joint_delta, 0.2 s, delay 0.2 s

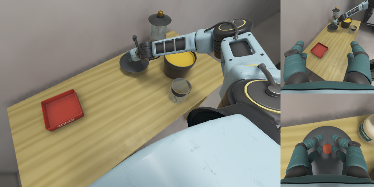R joints 77 59 -107 89 -150 37 -12, 628 -353 94, 71 -11 -69, -15 -99 0, 19, tips 19 -18 131, 19 17 131, -19 20 132, -19 -20 132. L joints -8 58 55 130 -58 89 -115, 350 279 450, 45 -76 -47, -87 -49 -5, 112, tips 19 66 131, 19 -66 131, -19 -66 131, -19 66 131. Torso joints 767. Base. Head -35 58. Camera 109 -39 633, 43 -30 -85, -57 -82 0

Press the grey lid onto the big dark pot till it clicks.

R515509503514519511482501t500500500i500500500m500493498r500507498 B500500500
